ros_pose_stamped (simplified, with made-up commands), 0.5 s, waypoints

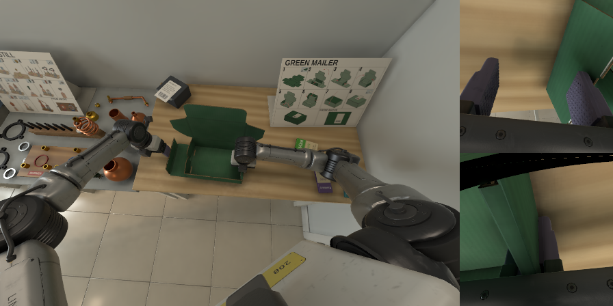R 364 -190 812, -2 -2 -100, -62 -78 3, 9. L 591 90 853, -10 -12 -99, -62 -77 15, 76. Base. Head -31 69. Camera 208 -29 1517, 31 -19 -93, -52 -85 0
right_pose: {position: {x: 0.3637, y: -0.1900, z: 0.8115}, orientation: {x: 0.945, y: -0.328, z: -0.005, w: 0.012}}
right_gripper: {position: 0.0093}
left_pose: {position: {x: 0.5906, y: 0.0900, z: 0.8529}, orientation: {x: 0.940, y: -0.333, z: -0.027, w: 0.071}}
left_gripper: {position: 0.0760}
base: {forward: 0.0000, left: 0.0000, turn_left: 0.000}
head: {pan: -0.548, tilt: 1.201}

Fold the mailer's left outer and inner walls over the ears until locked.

right_pose: {position: {x: 0.3628, y: -0.1903, z: 0.8109}, orientation: {x: 0.944, y: -0.329, z: -0.012, w: 0.027}}
right_gripper: {position: 0.0012}
left_pose: {position: {x: 0.5938, y: 0.0952, z: 0.8029}, orientation: {x: 0.941, y: -0.337, z: -0.006, w: 0.018}}
left_gripper: {position: 0.0763}
base: {forward: -0.0003, left: 0.0002, turn_left: 0.000}
